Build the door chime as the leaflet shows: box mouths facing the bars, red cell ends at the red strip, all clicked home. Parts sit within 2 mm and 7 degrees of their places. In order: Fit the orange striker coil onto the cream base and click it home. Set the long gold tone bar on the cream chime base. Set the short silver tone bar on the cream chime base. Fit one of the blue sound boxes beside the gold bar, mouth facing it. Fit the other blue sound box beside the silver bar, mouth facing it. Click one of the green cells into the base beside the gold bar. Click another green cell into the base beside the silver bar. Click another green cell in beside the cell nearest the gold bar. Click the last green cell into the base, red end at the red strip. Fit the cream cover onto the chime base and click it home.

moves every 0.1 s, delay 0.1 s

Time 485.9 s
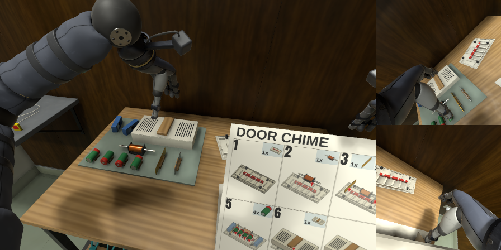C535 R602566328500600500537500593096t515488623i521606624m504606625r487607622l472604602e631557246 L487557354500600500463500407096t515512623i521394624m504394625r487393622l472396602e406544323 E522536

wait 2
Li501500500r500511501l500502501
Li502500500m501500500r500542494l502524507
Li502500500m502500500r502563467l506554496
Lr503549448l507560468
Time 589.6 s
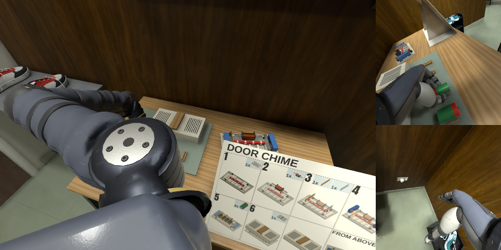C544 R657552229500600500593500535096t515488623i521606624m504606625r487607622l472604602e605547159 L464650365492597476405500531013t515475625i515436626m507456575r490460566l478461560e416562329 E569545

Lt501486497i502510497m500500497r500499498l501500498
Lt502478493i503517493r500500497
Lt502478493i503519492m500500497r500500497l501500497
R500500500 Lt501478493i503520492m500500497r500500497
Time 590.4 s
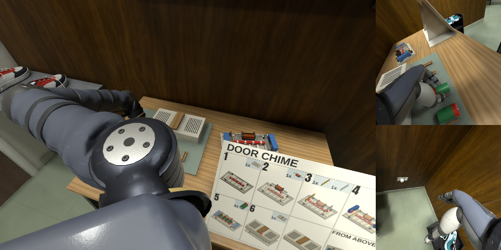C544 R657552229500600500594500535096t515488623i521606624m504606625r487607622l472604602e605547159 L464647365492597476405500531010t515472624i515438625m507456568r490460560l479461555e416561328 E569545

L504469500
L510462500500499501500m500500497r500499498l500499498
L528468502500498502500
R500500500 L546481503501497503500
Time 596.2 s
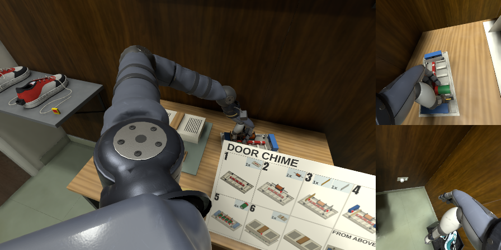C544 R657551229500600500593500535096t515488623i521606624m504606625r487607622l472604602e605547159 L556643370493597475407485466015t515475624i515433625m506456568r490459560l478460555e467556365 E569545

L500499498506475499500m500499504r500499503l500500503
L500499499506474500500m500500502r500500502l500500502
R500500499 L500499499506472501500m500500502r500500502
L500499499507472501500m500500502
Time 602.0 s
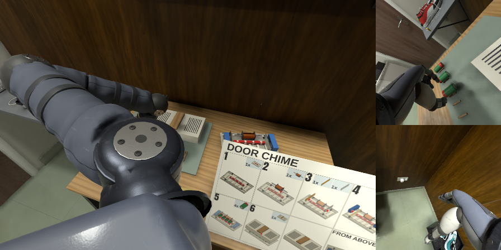C544 R657551229500600500593500535096t515488623i521606624m504606625r487607622l472604602e605546159 L450640369493598480595500468027t515483624i515424626m507457574r490460566l479461560e420548335 E569545

L500518500
R500500500 L501520501i500506500
L501516501t500496500i500506500
L500512500t500496500i500506500
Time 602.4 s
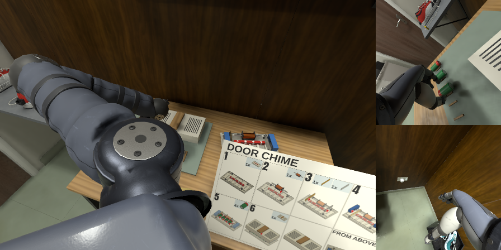C544 R657551229500600500593500535096t515488623i521606624m504606625r487607622l472604602e605546159 L450646369493598480595500468019t515477624i515430626m507457574r490460566l479461560e422550338 E569545

L499508500t500496500i500506500
Lt500496500i500506500
Lt500501500i500506500
Lt500496499i500505498
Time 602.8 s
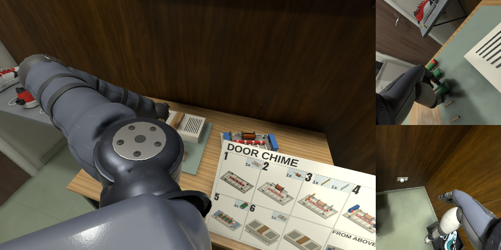C544 R657551229500600500593500535096t515488623i521606624m504606625r487607622l472604602e605546159 L450649369493598481595500468012t515474625i515436626m507457574r490460566l479461560e424551340 E569545

Lt501487497i502512496m500500498r500499498l500500498
L501500499t502478494i503518493m500500497r500500497
Lt502477493i503520492m500500497r500500497l501500497
Lt502477493i504521492m500500497r500500497
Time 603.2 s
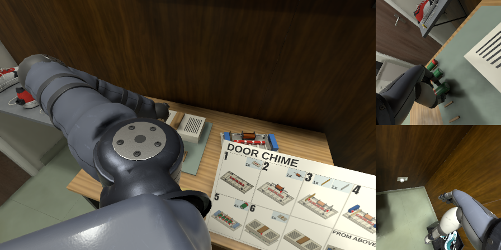C544 R657551229500600500593500535096t515488623i521606624m504606625r487607622l472604602e605546159 L450649369493598480595500468010t515473624i515438625m507457572r490460565l478461558e424551340 E569545

Lt502478493m500500497r500500497l501499498
Lm500500497r500500497l501499498
Lm500500497r500500497l500500498
L501498500m500500497l500500498
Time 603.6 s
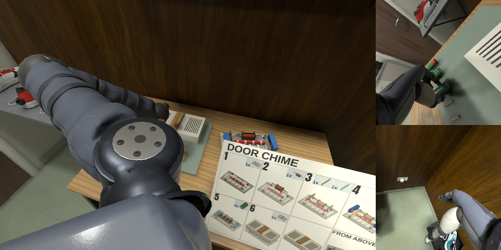C544 R657551229500600500593500535096t515488623i521606624m504606625r487607622l472604602e605546159 L450649369493598480595500468009t515472624i517438626m507457569r490460561l479460555e424551340 E569545

L501495500m500500497r500499497l500500498
L500488500e493499492
L500479501m500499498r500499498l500499498
L504468502500502500500
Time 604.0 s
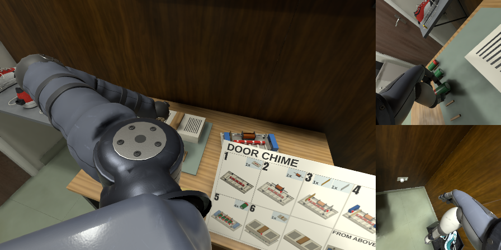C544 R657551229500600500593500535096t515488623i521606624m504606625r487607622l472604602e605546158 L450647369493598480595500468010t515472624i517438626m507456565r490459558l479460553e423550338 E569545

L511461505500507501500
L527469515500517501500t503478493m500499499r499499499l500499499
L544483524500527502500e518501522
L554494529501532502500e525505529
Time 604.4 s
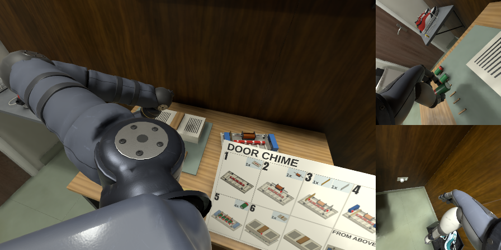C544 R657551229500600500593500535096t515488623i521606624m504606625r487607622l472604602e605546159 L458632374489598482587501451010t515472624i517438626m507455563r490458556l478458551e424547340 E569545

L555499530502533501500e528506528
L554500528502533501500
L553500524502533501500
L553499519503534501500
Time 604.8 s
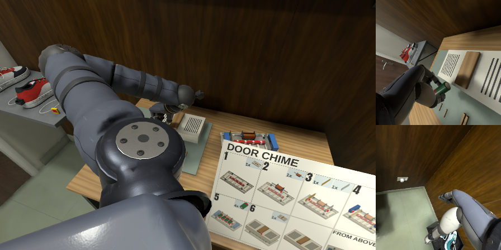C544 R657551229500600500594500535096t515488623i521606624m504606625r487607622l472604602e605546158 L478631385481598490559504419010t515472624i517438626m507455563r490458556l478458551e433548348 E569545

R500500500 L553500512503534500500t504478493r500499500
L554500505502533500500
L554500501502533500500
R500500499 L553499499503534499500
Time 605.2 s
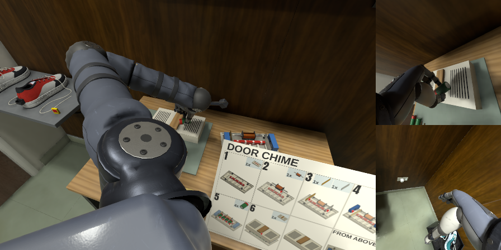C544 R657551229500600500593500535096t515488623i521606624m504606625r487607622l472604602e605546159 L501631391478597504513507401010t516472624i517438626m507455563r490458556l478458551e443550356 E569545

L552500498503534498500
L552500498502533498500
L551500498502533498500
L551500496502534498500
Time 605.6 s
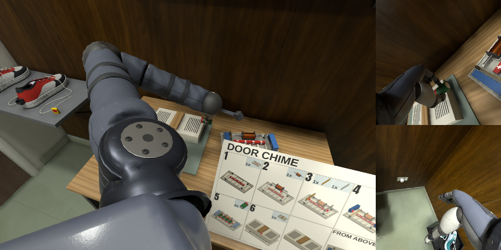C544 R657551229500600500593500535096t515488623i521606624m504606625r487607622l472604602e605546159 L528631391485597518458511410011t516472624i517438626m507455563r490457556l478458551e452552360 E569545

R500500501 L551500492502534498500
L550499484502533498500
L551499477501533497500
L551500473501533497500
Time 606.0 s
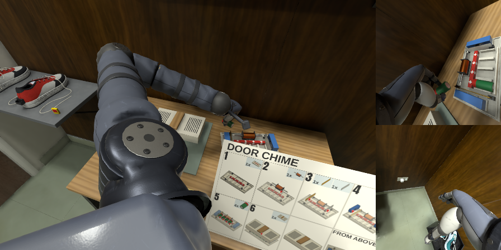C544 R657551229500600500594500535096t515488623i521606624m504606625r487607622l472604602e605546159 L547631387496597525424513436011t516472624i517438626m507455563r490457556l478458551e457553362 E569545

L551500471501534497500
L551501470500534497500e528505509
L549504472500532497500e533505507
R500500499 L537513480500523498500e532504506
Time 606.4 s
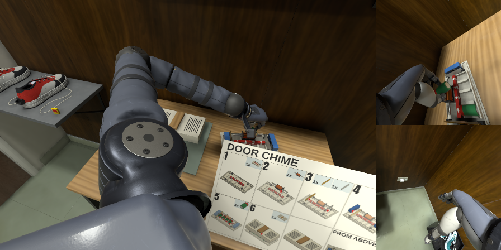C544 R657551229500600500593500535096t515488623i521606624m504606625r487607622l472604602e605546159 L570632375512596524403517481011t516472624i517438626m507455563r490457556l478458551e467557365 E569545

L522523487499514499500e525507503
L510520495499507499500e514508501
L501514499e505506500
L499506500e502502500
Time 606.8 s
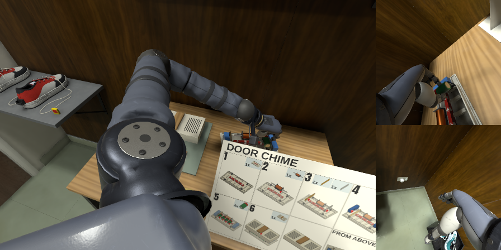C544 R657551229500600500593500535096t515488623i521606624m504606625r487607622l472604602e605546159 L582639368519596520402518505011t516472624i517438626m507455563r490457556l478458551e478560367 E569545

L499502500t504478493
L500501500
hold
hold
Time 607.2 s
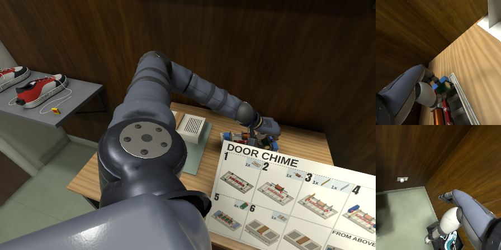C544 R657551229500600500593500535096t515488623i521606624m504606625r487607622l472604602e605546159 L582641368519596519402519505011t517472624i517439626m507455563r490457556l478458551e479560367 E569545

hold
hold
hold
L498500500
hold
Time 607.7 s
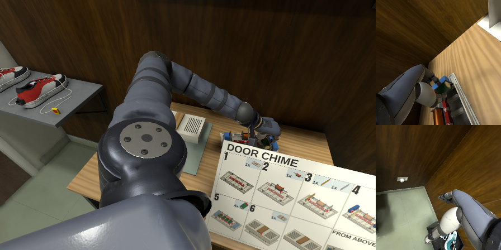C544 R657551229500600500594500535096t515488623i521606624m504606625r487607622l472604602e605546159 L581641368519596519402519505011t518472624i517439625m507455563r490457556l478458551e479560367 E569545

hold
hold
L499503500503501500500
L499507500506502500500
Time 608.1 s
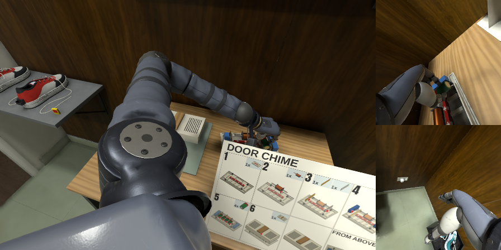C544 R657551229500600500594500535096t515488623i521606624m504606625r487607622l472604602e605546159 L581642369520596521402519506011t518472624i517439625m507455563r490457556l478458551e479561367 E569545

L499510499504502500500
L500510499
L500508500
L500507500t501478492
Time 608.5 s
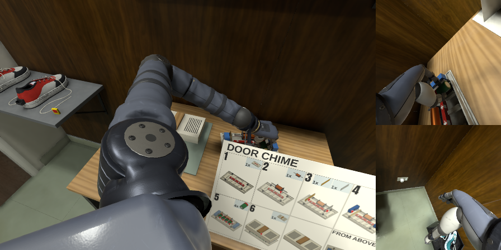C544 R657551229500600500593500535096t515488623i521606624m504606625r487607622l472604602e605546159 L581646369520595524402518509011t518472624i517439625m507455563r490457556l478458551e480563367 E569545

L500505499
L500504499
L499503500501500500500
L500502500
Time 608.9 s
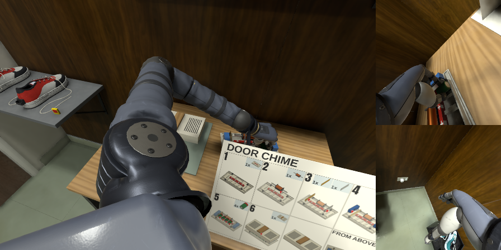C544 R657551229500600500593500535096t515488623i521606624m504606625r487607622l472604602e605546159 L581648368520595524402518509010t518472624i517438626m507455563r490457556l478458551e480564367 E569545

hold
hold
hold
hold
L500501499t500489497i500511497
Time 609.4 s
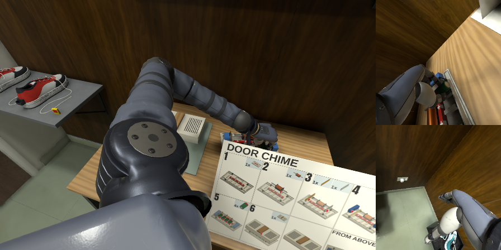C544 R657551229500600500593500535096t515488623i521606624m504606625r487607622l472604602e605546159 L581648368520595525402518509010t517472624i517438626m507455563r490457556l478458551e480564367 E569545

Lt501500500i500501500
Lt500502500i500499500
Lt501503500i501498500
L498500501t500503500i500498500
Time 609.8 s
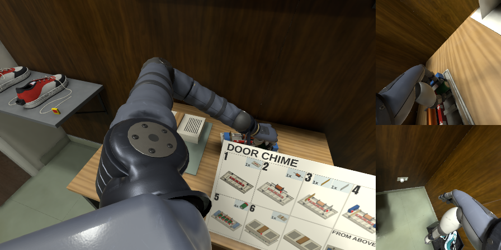C544 R657551229500600500593500535096t515488623i521606624m504606625r487607622l472604602e605546159 L581648368520595525402518509014t517474624i517436626m507455563r490457556l478458551e480565367 E569545

L497499501
L498498500t500500499i500499499
L499496500t500499500i501500499
L499489500
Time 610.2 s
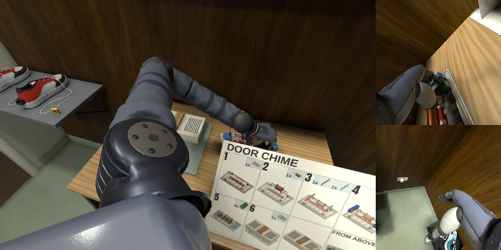C544 R657551229500600500593500535096t515488623i521606624m504606625r487607622l472604602e605546159 L580648368520595525402518509017t517476624i517433626m507455563r490457556l478458551e480564366 E569545

L499484500499498500500
L501488500497486501500i499499500m500501503r500501502l500501501
L503495500495472503500t498499500m500502506r500501504l501503503
L504499500493461503500i498499500m500502507l500501504e522509500
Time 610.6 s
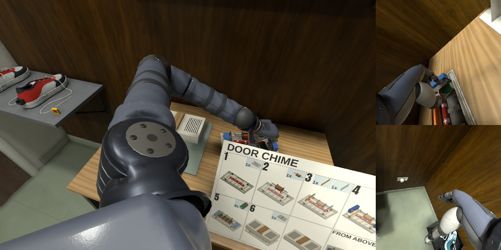C544 R657551229500600500593500535096t515488623i521606624m504606625r487607622l472604602e605546159 L580643369513596524402516487015t517475624i517433625m507456566r490458558l478460552e480564367 E569545

L505499499491454502500m500500506r500501506l500501503e530508500
L504499500490450501500m500500505r500501505l501500505
L502499501490449500500m500500502r500501505
L501499501491449498500m499500502r500500502l501500504
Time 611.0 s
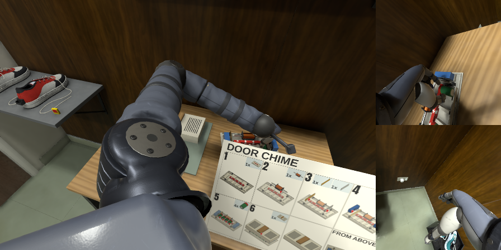C544 R657551229500600500593500535096t515488623i521606624m504606625r487607622l472604602e605546159 L581643368499599514428509431015t515474624i515432625m507457573r490459564l479461557e489566366 E569545

L501499501492451496500r500500501
L501499500493459496500
L500500500495470497500e520505495
L501503499498483499500
